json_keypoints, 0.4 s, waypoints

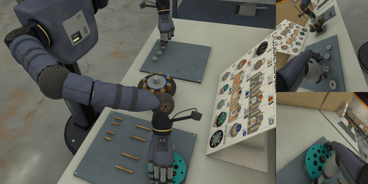R 700 -298 10, 2 -3 -100, 43 -90 4, 96, tips 15 -20 118, 21 115 118, 4 115 120, -12 111 119, -28 109 99. L 391 294 44, 0 0 -100, -58 82 0, 30, tips 15 -25 124, 24 -69 125, 6 -69 125, -10 -40 66, -21 -39 60. Base. Camera 830 -571 707, -41 55 -73, 85 51 -9
{"right": {"points": [698.1, -293.8, 130.1, 675.4, -245.2, 8.1, 724.8, -350.0, 12.2], "thumb": [15.2, -20.2, 117.9], "index": [21.1, 114.9, 118.2], "middle": [3.9, 115.3, 120.0], "ring": [-12.3, 111.3, 119.2], "little": [-27.8, 108.5, 99.5]}, "left": {"points": [391.2, 294.0, 163.5, 377.0, 314.3, 43.5, 405.5, 273.8, 43.5], "thumb": [14.9, -24.6, 124.1], "index": [23.6, -69.3, 125.3], "middle": [6.3, -68.9, 125.0], "ring": [-10.1, -40.0, 66.0], "little": [-21.4, -39.1, 59.8]}, "base": [0.0, 0.0, 0.000]}

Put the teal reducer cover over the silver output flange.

{"right": {"points": [698.2, -293.6, 133.8, 675.4, -245.0, 11.8, 724.9, -349.9, 16.0], "thumb": [14.9, -14.5, 119.8], "index": [21.0, 108.6, 121.3], "middle": [3.8, 109.7, 122.1], "ring": [-12.3, 108.3, 120.7]}, "left": {"points": [391.1, 293.9, 164.2, 376.9, 314.5, 44.3, 405.5, 273.7, 44.2], "thumb": [15.0, -24.4, 124.2], "index": [23.6, -69.3, 125.6], "middle": [6.4, -68.7, 124.9], "ring": [-10.1, -39.6, 66.0], "little": [-20.9, -38.9, 59.0]}, "base": [-0.3, 0.0, 0.000]}
